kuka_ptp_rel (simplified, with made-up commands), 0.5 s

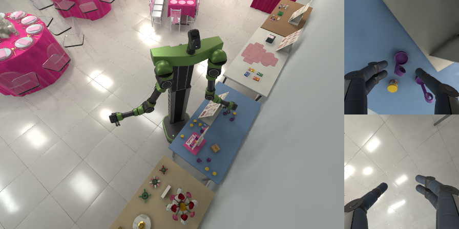R joints 85 23 72 -41 -91 -89, 51 -768 279, 0 -9 -100, 100 5 -1, 59, tips 0 -39 145, 12 37 146, -12 38 147. L joints 60 3 68 -39 -84 -60, 196 571 98, 1 9 -100, -98 17 0, 58, tips 0 38 146, 12 -37 146, -12 -37 147. Torso joints 818. Base. Camera 834 -403 1746, -43 15 -89, 29 96 2

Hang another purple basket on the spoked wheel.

R: PTP_REL {A1 0.02, A2 0.06, A3 -0.12, A4 0.01, A5 0.05, A6 0.02}
R: GRIP(59.5)
L: PTP_REL {A1 0.23, A2 7.86, A3 -20.74, A4 -2.22, A5 9.62, A6 8.63}
L: GRIP(58.6)
